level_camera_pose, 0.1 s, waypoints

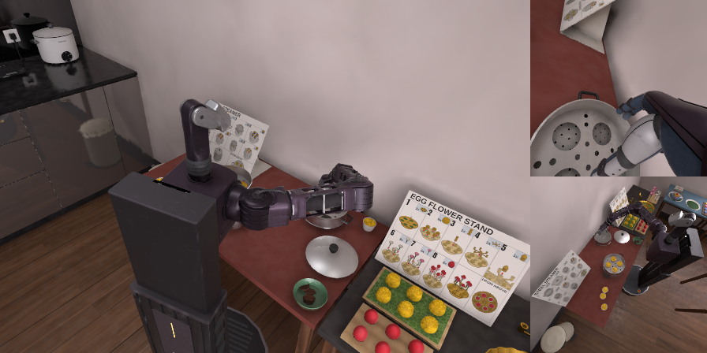R 296 912 1085, 0 100 0, -18 0 98, 78, tips 13 -6 105, 20 84 105, 5 84 106, -8 34 55, -18 33 50. Base. Camera 1044, 3 61 79, 100 -4 0
R574728521500600500482500598078t500500500i500500500m500500500r500500500l500500500 B500500500

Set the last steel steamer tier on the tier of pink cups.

R578735522501600501492499600079
